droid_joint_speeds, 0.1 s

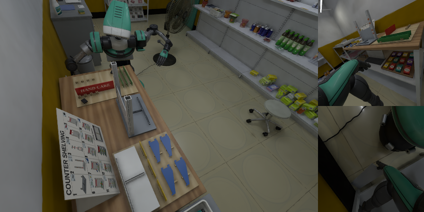R joints 62 59 -122 91 1 -38 -19, 258 -414 233, 43 -64 -64, -34 54 -77, 96, tips 16 -12 123, 26 143 98, 5 135 116, -18 145 98, -40 123 85. L joints 116 146 -87 139 143 -58 -47, 343 346 761, 12 -40 -91, -85 43 -30, 96, tips 15 12 123, 21 -106 124, 4 -106 125, -13 -107 122, -28 -104 102. Torso joints 23. Base. Camera 1565 -96 1582, -61 26 -75, 29 95 9

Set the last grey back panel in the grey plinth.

[0.04, 0.07, -0.01, 0.06, 0.02, 0.01, -0.05, 0.00, 0.000, 0.000, 0.000, 0.000, 0.000, 0.000, 0.000, 0.000, 0.000, 0.000, 0.000, 0.000, 0.000, 0.000, 0.000, 0.00, 0.00, 0.00, 0.00, 0.00, 0.00, 0.00, 0.00, 0.000, 0.000, 0.000, 0.000, 0.000, 0.000, 0.000, 0.000, 0.000, 0.000, 0.000, 0.000, 0.000, 0.000, 0.000, 0.000, 0.000, 0.000, 0.00]
